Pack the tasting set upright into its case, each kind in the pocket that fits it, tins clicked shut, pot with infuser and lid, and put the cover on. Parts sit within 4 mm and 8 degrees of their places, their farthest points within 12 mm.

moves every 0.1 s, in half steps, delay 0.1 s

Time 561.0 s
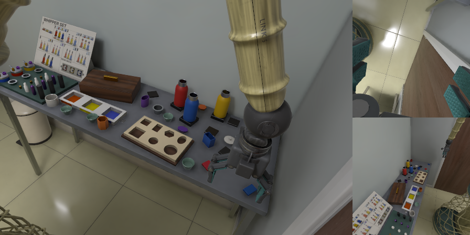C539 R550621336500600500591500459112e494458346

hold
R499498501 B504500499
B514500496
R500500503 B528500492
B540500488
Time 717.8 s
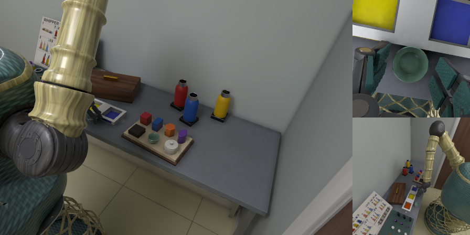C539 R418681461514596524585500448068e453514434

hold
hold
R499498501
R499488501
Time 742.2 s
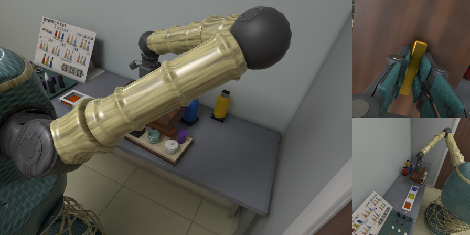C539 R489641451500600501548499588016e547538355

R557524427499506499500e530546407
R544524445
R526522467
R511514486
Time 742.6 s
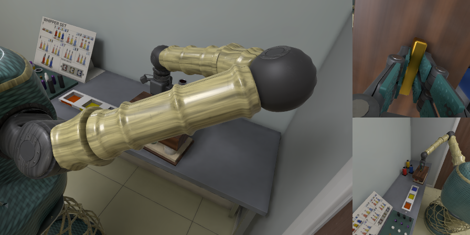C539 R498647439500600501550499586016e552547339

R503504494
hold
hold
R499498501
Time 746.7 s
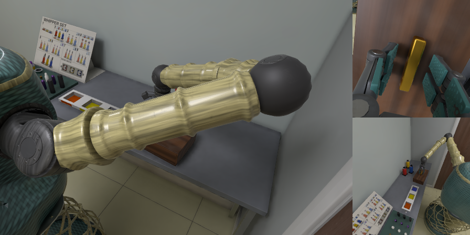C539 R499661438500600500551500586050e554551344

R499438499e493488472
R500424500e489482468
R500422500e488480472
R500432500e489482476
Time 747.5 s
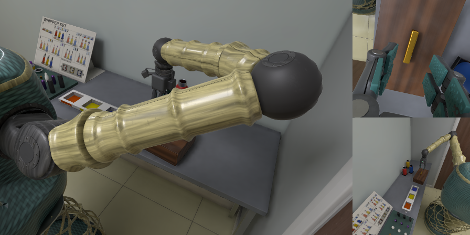C539 R499636438500600501551500586050e550545334

hold
hold
hold
hold
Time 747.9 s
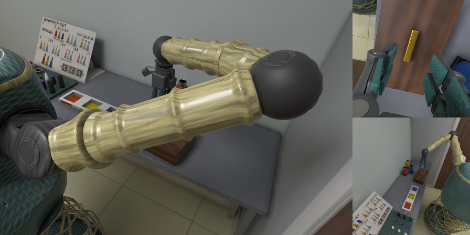C539 R499636438500600500551500586050e550545334

hold
hold
hold
hold
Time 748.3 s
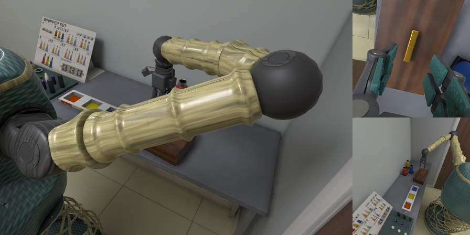C539 R499636438500600500551500586050e550545334

done
